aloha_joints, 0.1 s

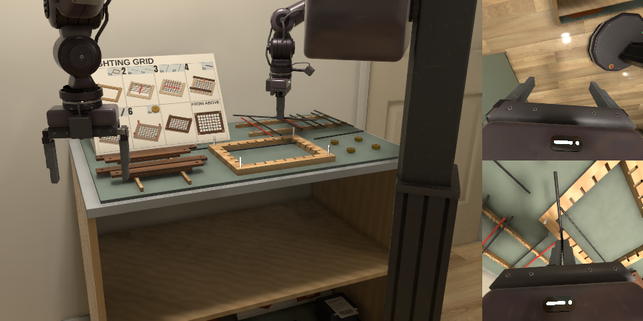R joints 75 91 -104 109 -62 -9 99, 326 -445 101, 0 0 -100, -11 99 0, 4. L joints 107 60 -128 103 -65 3 -111, 449 328 162, 0 0 -100, -88 -47 0, 110. Torso joints 829. Base. Camera -87 990 463, 34 -88 -32, -94 -35 0
[1.862, 1.041, -2.239, 1.796, -1.136, 0.052, -1.940, 1.00, 1.309, 1.581, -1.822, 1.897, -1.077, -0.158, 1.733, 0.03, 0.829, 0.000, 0.000, 0.000]

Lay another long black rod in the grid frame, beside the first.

[1.862, 1.040, -2.239, 1.795, -1.135, 0.052, -1.940, 1.00, 1.287, 1.527, -1.810, 1.999, -1.090, -0.222, 1.561, 0.00, 0.829, 0.000, 0.000, 0.000]
